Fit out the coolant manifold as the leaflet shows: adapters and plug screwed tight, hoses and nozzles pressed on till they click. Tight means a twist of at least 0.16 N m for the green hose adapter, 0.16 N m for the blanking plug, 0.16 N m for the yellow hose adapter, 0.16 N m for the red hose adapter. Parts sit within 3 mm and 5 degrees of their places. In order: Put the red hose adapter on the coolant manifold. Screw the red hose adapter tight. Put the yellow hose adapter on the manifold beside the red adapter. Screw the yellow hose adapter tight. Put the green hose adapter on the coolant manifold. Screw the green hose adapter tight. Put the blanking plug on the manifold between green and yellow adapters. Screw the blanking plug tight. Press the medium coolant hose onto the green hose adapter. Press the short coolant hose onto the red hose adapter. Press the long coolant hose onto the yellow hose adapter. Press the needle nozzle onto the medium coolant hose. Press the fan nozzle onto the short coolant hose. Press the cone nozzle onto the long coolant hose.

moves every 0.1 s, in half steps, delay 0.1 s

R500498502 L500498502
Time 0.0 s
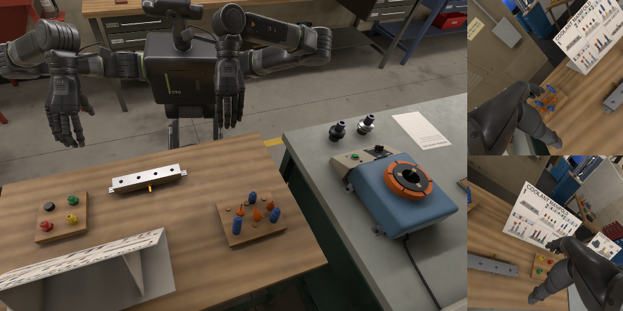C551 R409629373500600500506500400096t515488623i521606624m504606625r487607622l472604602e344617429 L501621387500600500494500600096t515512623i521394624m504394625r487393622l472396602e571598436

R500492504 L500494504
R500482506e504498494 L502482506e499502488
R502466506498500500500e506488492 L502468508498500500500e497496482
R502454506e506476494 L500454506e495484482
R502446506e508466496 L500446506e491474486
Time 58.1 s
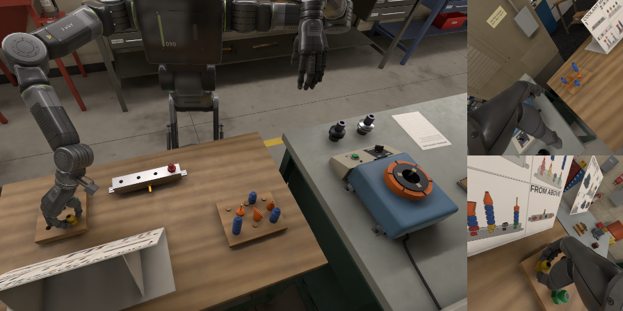C551 R388689334501600500433500426019t515529624i523563625m505564625r490540564l479539557e368602411 L555604411500600500494500600096t515512623i521394624m504394625r487393622l472396602e600595485

R498494502t503530488i498485495m501485494r500500497
R498486502t502521493i499489497m501488496l501501498
R498480502t502517495i499491498m501491497r500500497l500500498
R500476502500496500500t502514496i499493498m500492497l500500498
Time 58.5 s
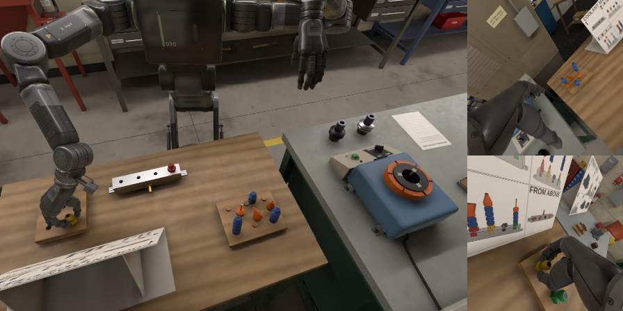C551 R388688334501600499433500426019t514530624i524563625m506565626r490540560l479540555e367601411 L555604411500600500494500600096t515512623i521394624m504394625r487393622l472396602e600595485

R503474504500490500500t502511497i499494498m500493497r500501497l500500498
R508470509500482500500t502510498i499495499m500494498l500501498
R515470514500476500500t502509498i499496499r500501498
R524474522500472500500t501510497r500501499
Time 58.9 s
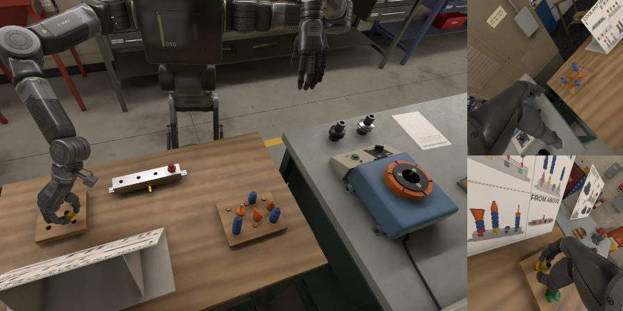C551 R390683335500600499440500420021t515528624i524563626m506565625r490541557l478541552e365598413 L555604411500600500494500600096t515512623i521394624m504394625r487393622l472396602e600595485

R535478529500468500500l500501499e471490521
R543482535500464500500e471494521
R547486537500460500500t502512497i499495498r499501499e475496518
R547490539500460500500t502513497i499494498m500493497
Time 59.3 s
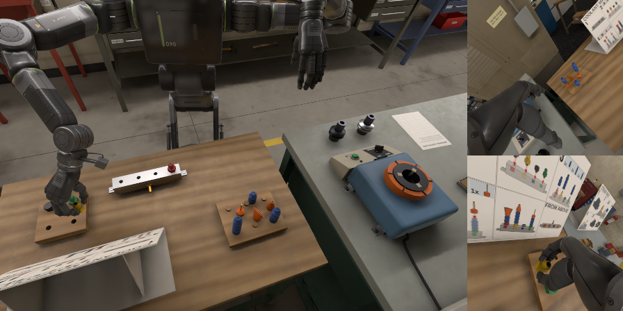C551 R397679341500600500459500409021t515528624i524563626m506565626r490542557l478542551e360596416 L555604411500600500494500600096t515512623i521394624m504394625r487393622l472396602e600595485

R547496541500460500500t502514496
R549498540500460498500t502515496i498493498m500492497r500501500
R547498541502460500500
R547498541500458500500t502516496m499492497
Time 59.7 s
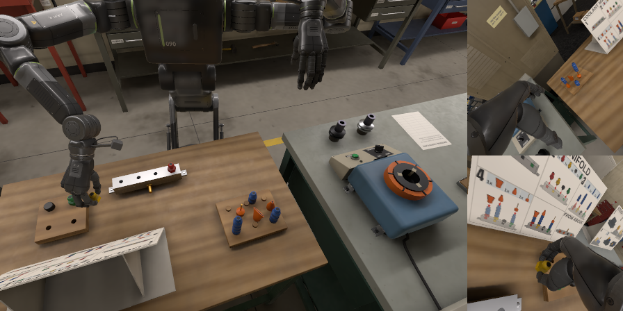C551 R406678348500600499485499401021t515528624i524563625m507564625r490543556l478542551e356594419 L555604411500600500494500600096t515512623i521394624m504394625r487393622l472396602e600595485

R549498538500458500500i499493498
R549500538500460498500
R549498538500460500500
R549498540500460500500t502514496
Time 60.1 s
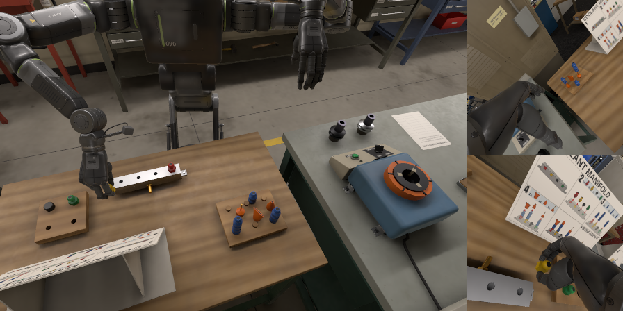C551 R416678356500600499513499401020t515529624i524563625m506564625r490543556l478542551e354594420 L555604411500600500494500600096t515512623i521394624m504394625r487393622l472396602e600595485

R549498538502460500500e500502500
R549500540502460500500e498506500
R547500539500460498500
R549498538500458498500t501513496i499494498m500493497
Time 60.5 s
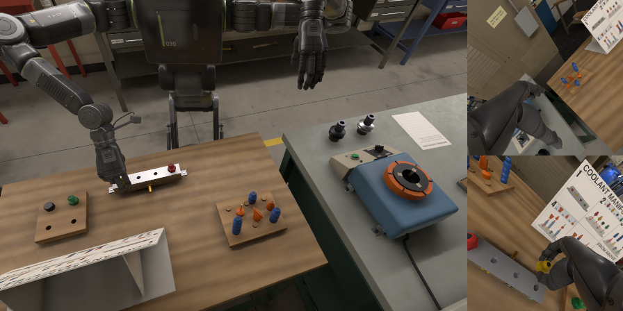C551 R426678364500600500540500408020t515529624i524563625m506564625r490543556l478542551e354594421 L555604411500600500494500600096t515512623i521394624m504394625r487393622l472396602e600595485

R547500541500458500500
R549498540500460500500
R547498539500460500500t501514496e514500489
R544500535502464500500t502516495i499493498m500492497e510506490
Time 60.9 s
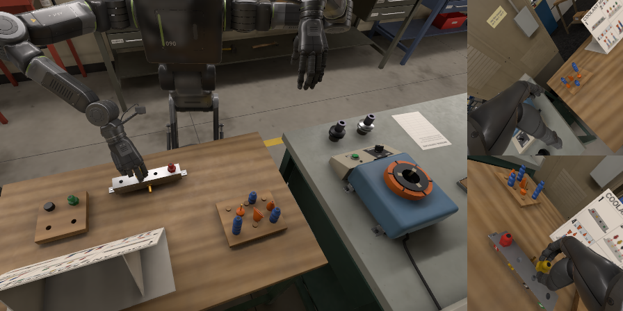C551 R435678371500600499563500423020t515528624i524563625m506564625r490543556l478542551e356593419 L555604411500600500494500600096t515512623i521394624m504394625r487393622l472396602e600594486

R538504532502468500500e514502487 Le500500502
R528506524500474498500e520496486
R519512515500480498500
R510508509500488500500
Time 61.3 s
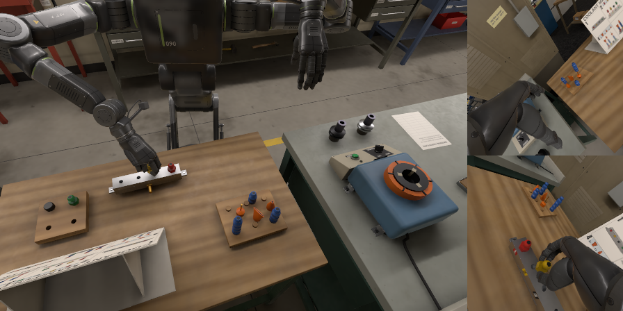C551 R442680377500600500578500438020t515529624i524563625m506564625r490543556l478542551e359593417 L555604411500600500494500600096t515512623i521394624m504394625r487393622l472396602e600595486

R503506506500494500500
hold
hold
hold
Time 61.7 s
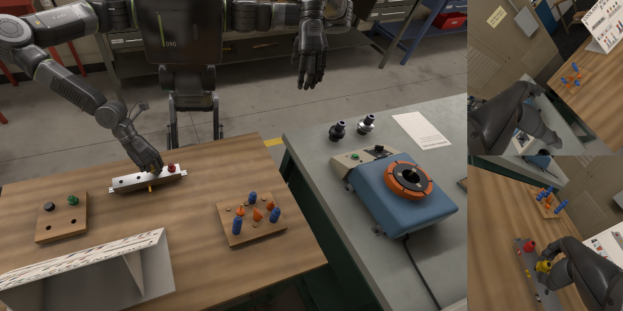C551 R443681378500600500581500441020t515529624i524563625m506564625r490543556l478542551e360593416 L555604411500600500494500600096t515512623i521394624m504394625r487393622l472396602e600595485

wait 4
R498498500500498500500
hold
R502502502
R502504502502500500500
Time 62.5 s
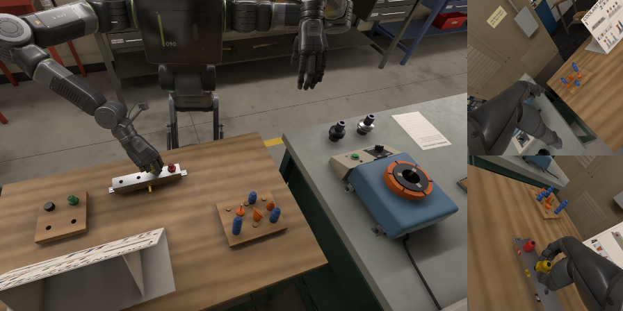C551 R443681378500600500581500442020t515529624i524563625m506564625r490543556l478542551e361592416 L555604411500600500494500600096t515512623i521394624m504394625r487393622l472396602e600595485

R502508502
R500510500
R500514502
R498512500
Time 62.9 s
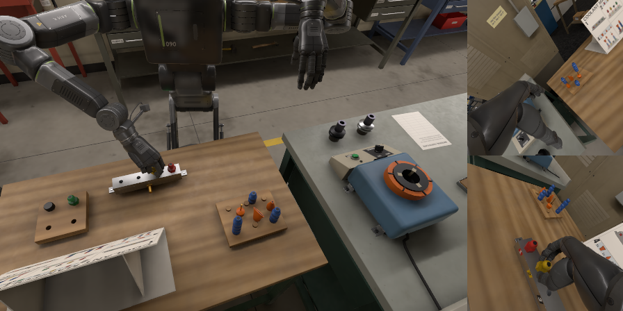C551 R444683378500600501581500441020t515529624i524563625m506564625r490543556l478542551e361593415 L555604411500600500494500600096t515512623i521394624m504394625r487393622l472396602e600595485

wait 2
Rt502519495i498491498m500491497
Rt502516496i498492498m500492498
hold
R498500502500506500500t502515496i498493498
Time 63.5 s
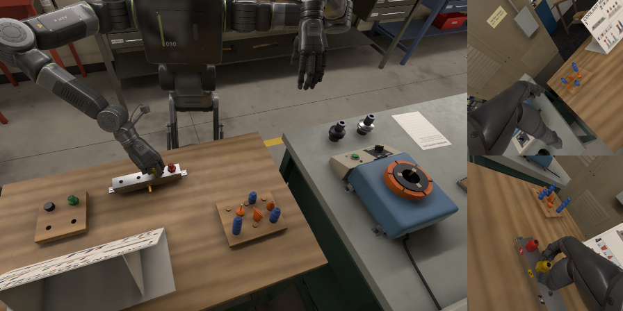C551 R444684378500600500581500442020t515528624i524562625m506564626r490543556l478542551e361595415 L555604411500600500494500600096t515512623i521394624m504394625r487393622l472396602e600595485

R498500502500520500500t502514496i499494498m500493497
R498502502500542502500t502513496i499495498m500494497
R498502502500574502500
R500500502500600500500t503515496i499493498m500492497
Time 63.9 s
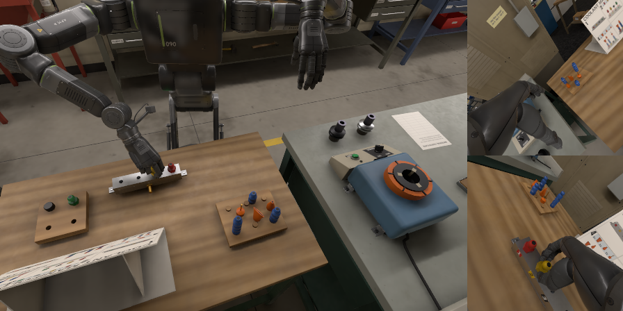C551 R444684378499600501569501427020t514529624i524563625m506565625r490543556l478542551e360599416 L555604411500600500494500600096t515512623i521394624m504394625r487393622l472396602e600595485

R500500500498616500500t504519494i498491497m499489496e545562476
R500500500498622500500t504522492i498489496m499487495
R500500500498624502500t504522493m499488496
R500500500500624502500
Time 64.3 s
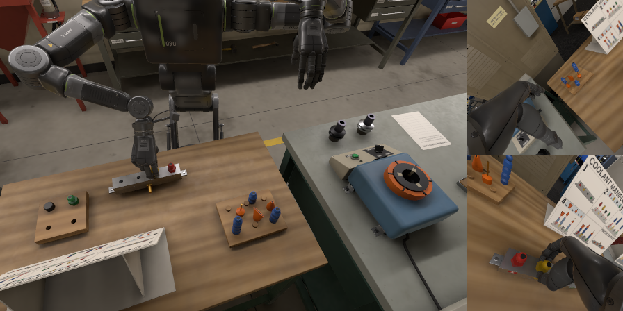C551 R444684378500600500499500400019t515529624i524563625m506564625r490543556l478542551e367611413 L555604411500600500494500600096t515512623i521394624m504394625r487393622l472396602e600595485

R500500500500622502500t503522493e602532465
R500500500500624502500t503521493i498490497m500489496e605496462
R498500502500622502500e605466464
R498500500500622502500t503519494i498491497m500490496e600450469
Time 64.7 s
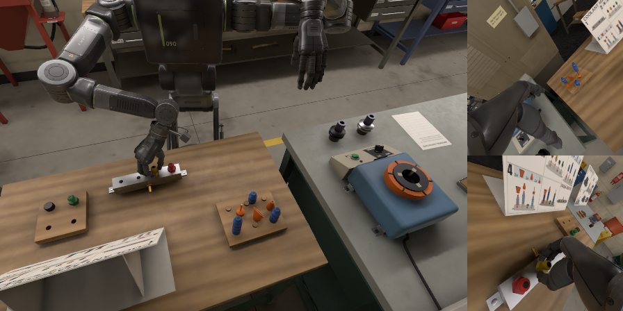C551 R444684378501600500425500434019t515529624i524562625m506564625r490543556l478542551e385617406 L555604411500600500494500600096t515512623i521394624m504394625r487393622l472396602e600595485

R498500500502622502500t502518494e586456479
R498500500502622500500i498491498m500491497e569472488
R498498502500622500500t502517495e550488496
R498498502500622500500e536500498
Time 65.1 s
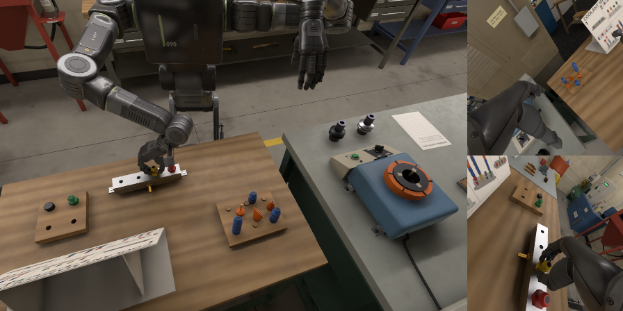C551 R444684377500600500401500510020t515529624i524563625m506565626r490543556l478542551e402609402 L555604411500600500494500600096t515512623i521394624m504394625r487393622l472396602e600595485

R498500502500622500500t502516495
R498500502500622500500t502515495i499492497
R498500502500620500500t502514496m500492497
R498500502500620498500
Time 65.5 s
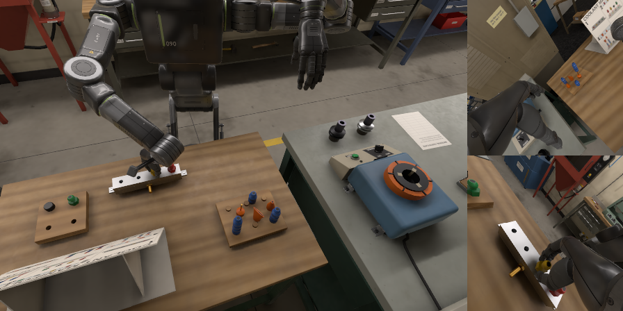C551 R444684377499600500440499580020t515529624i524563625m506564626r490543556l478542551e406611402 L555604411500600500494500600096t515512623i521394624m504394625r487393622l472396602e600594485

R498500502500622498500t501516496m499491497
R498500502498620498500t501518494i498491497m499490496
R498500502498622500500t501519494
R498500502500622500500
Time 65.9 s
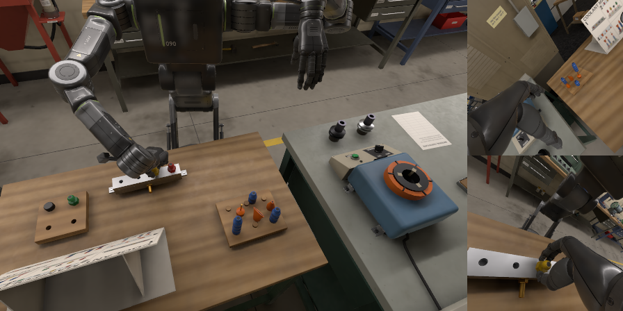C551 R444685378499600500518500598020t516529624i524563625m506564625r490543556l478542551e395615404 L555604411500600500494500600096t515512623i521394624m504394625r487393622l472396602e600594485

R498498502500622498500
R498498502498624498500
R498498502498622500500
R498498502498614498500t501515496i498493498m500492497
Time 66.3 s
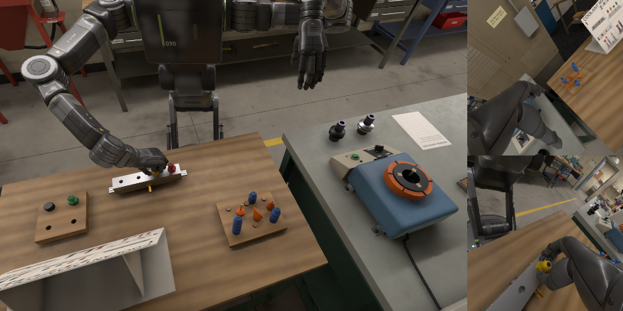C551 R444685378499600500585501553019t515529624i524562625m506564625r490543556l478542551e374617410 L555604411500600500494500600096t515512623i521394624m504394625r487393622l472396602e600595486

R500498502500590498500
R500498502500562498500t502517495i498492498
R500498500500530498500m500491497
Rt502513497i499495499m500493498
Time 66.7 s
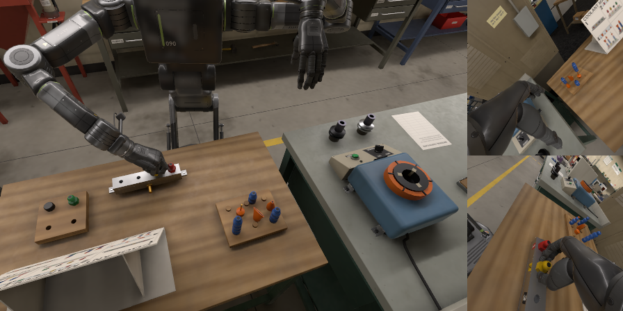C551 R444685378500600500600500500020t514529624i524562625m506564625r490543556l478542551e360614417 L555604411500600500494500600096t515512623i521394624m504394625r487393622l472396602e600595486

Rm500494498
R500498500500500500500t502512497
Rt502511497i499496499
Rm500495498
Rt502510498
Rt501504499i500498499m500498499
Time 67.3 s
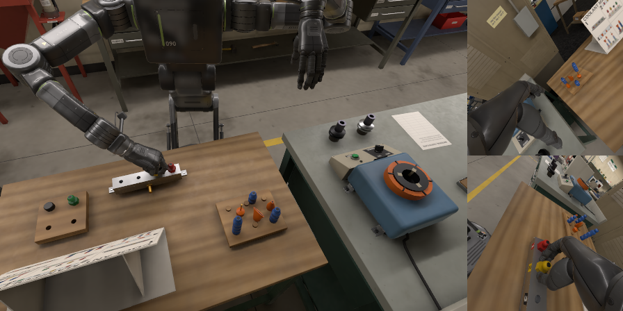C551 R444684378500600500600500499021t515528624i524563626m506564626r490543556l478542551e359613418 L555604411500600500494500600096t515512623i521394624m504394625r487393622l472396602e600594485

R498500498t499500500i500501500m500501500
R498500498500498500500t500499500
Rt500499500i500502500m500502500
R500500498500494500500t500498500i500502500m500502500
R498500498500488500500t500496500i500504500m500504500
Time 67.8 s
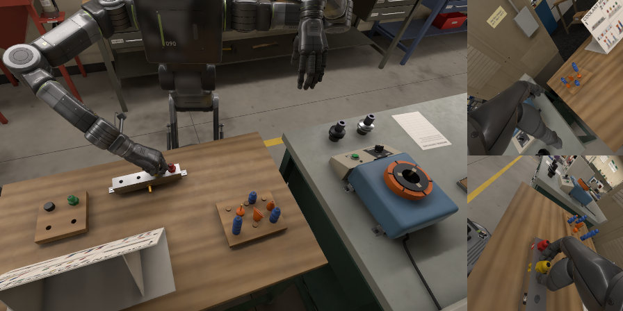C551 R444685378500600500600500500025t515526624i524565626m506566626r490543556l478542551e360613418 L555604411500600500494500600096t515512623i521394624m504394625r487393622l472396602e600594485

R498500500500458500500t500494500i499507500m500505500r500498503l501498502
R498498500500420500500t500496500r500497504l500499503
R502498500500392500500t500499500i500503500r500498507l501498506
R502498500500384500500t500501500l500499503
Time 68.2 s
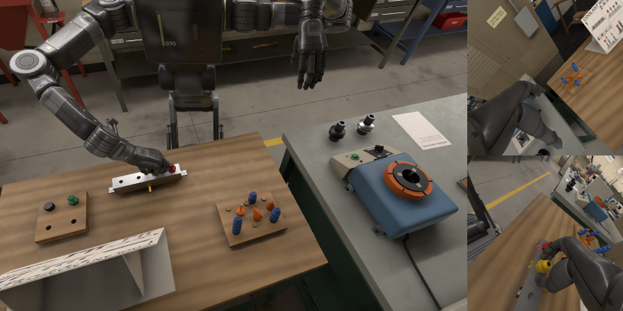C551 R444685378500600500594500535035t515521624i523571626m506571626r490541559l478541553e364616415 L555604411500600500494500600096t515512623i521394624m504394625r487393622l472396602e600594485

R502498502500384500500r500500504l501498503
R500498502500384500500r500500502l500499503
R500498502500382502500r500500502
R498498502500382502500r500500502
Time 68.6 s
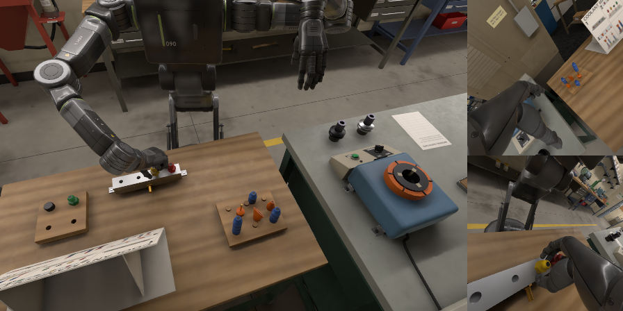C551 R444685378501600500542500591034t515522624i524571626m506571626r490540564l479539558e383617407 L555604411500600500494500600096t515512623i521394624m504394625r487393622l472396602e600594485

R498496500500382502500
R496498501500382502500
R498498500498384502500l501500501
R498498502498384502500
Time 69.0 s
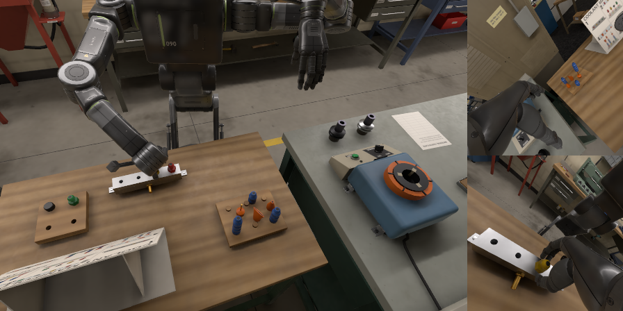C551 R444685378501600501464499593034t515522624i524571626m506571626r490540566l478539559e401615403 L555604411500600500494500600096t515512623i521394624m504394625r487393622l472396602e600594485

R498496502498384500500
R496498503500382500500
R496498503500384500500
R496498503500384500500
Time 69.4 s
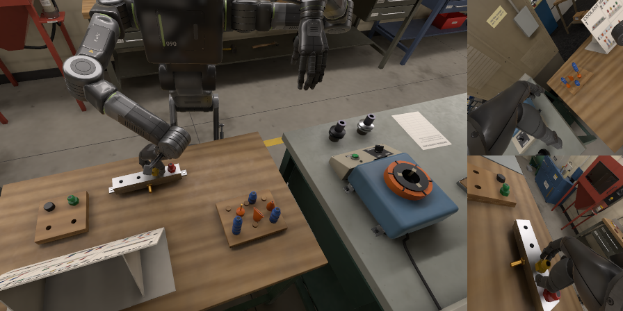C551 R444685378500600501408500540034t515522624i524571626m506571626r490540566l479539560e405610402 L555604411500600500494500600096t515512623i521394624m504394625r487393622l472396602e600594485

R498498502500386500500e479454497
R498498502500384500500
R496498503500384500500
R496496503500384500500
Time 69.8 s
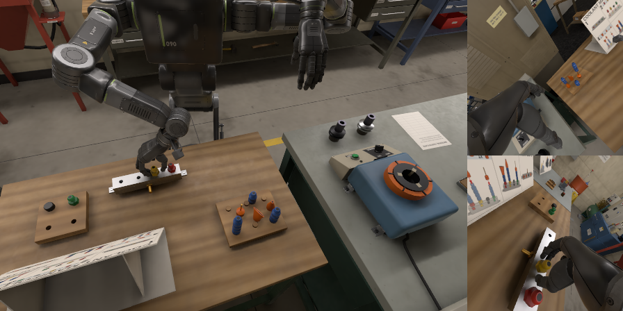C551 R444685378500600501407500464034t515522624i524571626m506571626r490540566l479539560e401602401 L555604411500600500494500600096t515512623i521394624m504394625r487393622l472396602e600595485

R496498503500384500500
R496498503500384498500
R496498501500384498500
R498498500500386498500e412484529
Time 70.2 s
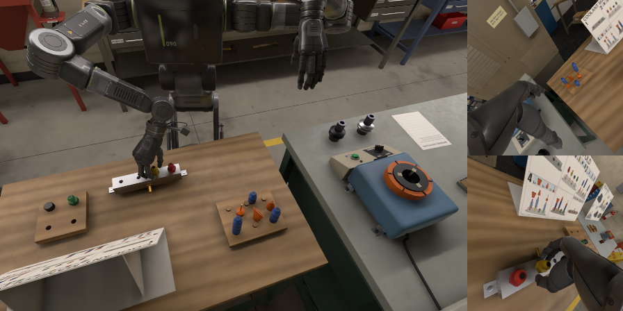C551 R444685378500600501461500408034t515522624i524571626m506571626r490540566l479539560e390594403 L555604411500600500494500600096t515512623i521394624m504394625r487393622l472396602e600595485

R498498500500388498500e393512538
R496500501502390498500e387536550
R496498499500404498500e403544549
R495498497500426498500e433532538
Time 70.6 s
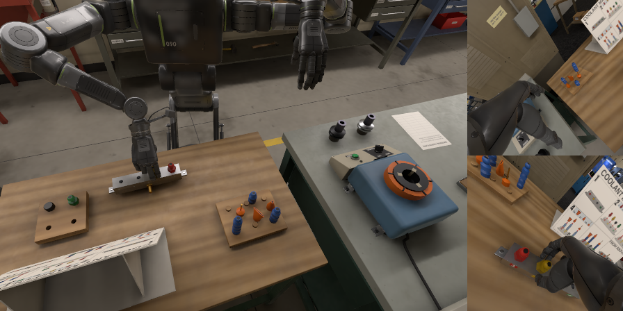C551 R444685379499600501535501406034t515522624i524571626m506571626r490540566l479539560e371594410 L555604411500600500494500600096t515512623i521394624m504394625r487393622l472396602e600595485

R497498496499454496500
hold
R498498498500496498500
hold
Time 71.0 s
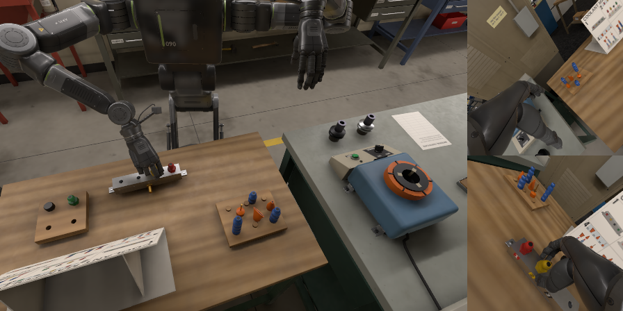C551 R444685378500600500560500420034t515522624i524571626m506571626r490540566l479539560e362598415 L555604411500600500494500600096t515512623i521394624m504394625r487393622l472396602e600595485

R498498500
Rt500504500i500496500m500496500
R498500500t500505500i500494500m500494500
Rt500505500i500494500m500494500
R498500500500502500500t500505500i500494500m500494500
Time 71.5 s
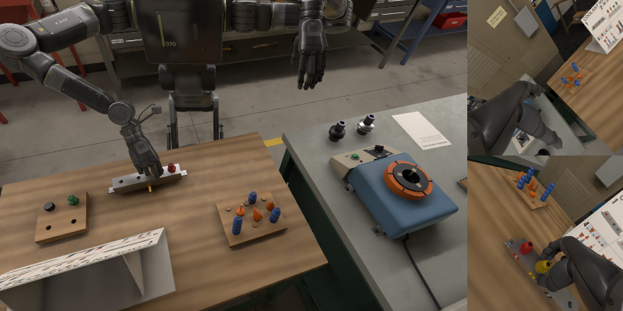C551 R444684378500600500559500420028t515525624i524568626m506568626r490540566l479539560e362598415 L555604411500600500494500600096t515512623i521394624m504394625r487393622l472396602e600595485

R498500500500504500500t500501500i500499500m500499500
R498500500500506500500t501516496i499493498m499493497r500500498l500501498
R496500501500512500500t503529489i498487495m499487493r500500497l500500497
R498500502500528500500t504531487i498485494m499485493
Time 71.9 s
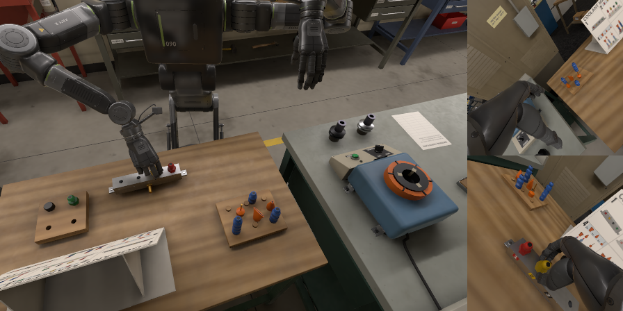C551 R444685378500600500558500418023t515527625i524564626m506565626r490540566l479539559e362598415 L555604411500600500494500600096t515512623i521394624m504394625r487393622l472396602e600595485

R498498500500548500500t503529489i497485495r500500497l501500497
R500498500500578500500i497485495r500500497
R500498500500604500500t503527490l501501498
R500498500498620502500t502521493i498488497m500489496r500500497l500500498
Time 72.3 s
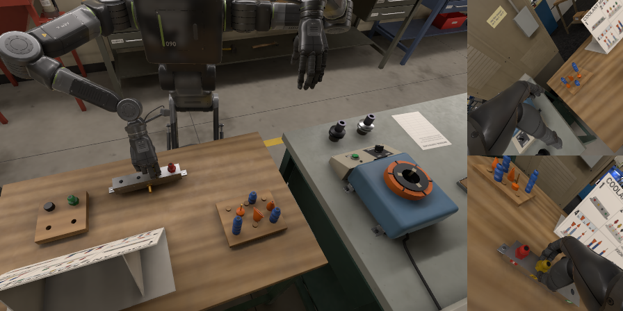C551 R444685378500600501530501405020t515529624i524564625m506564625r490540562l479539556e364603413 L555604411500600500494500600096t515512623i521394624m504394625r487393622l472396602e600595485

R500498500500624502500t503522493l500500498
R500498500500622502500r500501497l500500498
R500500502500622502500t503520493i498489496m500490496l500501498e597526471
R500500502500624502500t502519495i499491497m500491497r500501498e602490470
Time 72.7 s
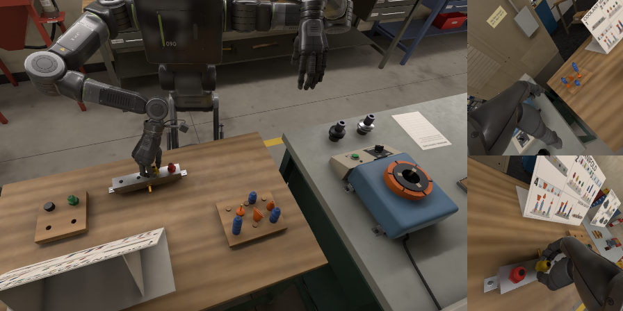C551 R444685378501600500452500413020t514529624i524563626m506564625r490540559l479539553e381613407 L555604411500600500494500600096t515512623i521394624m504394625r487393622l472396602e600595485

R500500502500624502500t502517495m500492497r500501498e601462473
R500498502500624500500t502516495l500501499e586466481
R500498500502622500500i498491497r499501499e565484491
R500500500502620500500r499501499l500501499e552494495
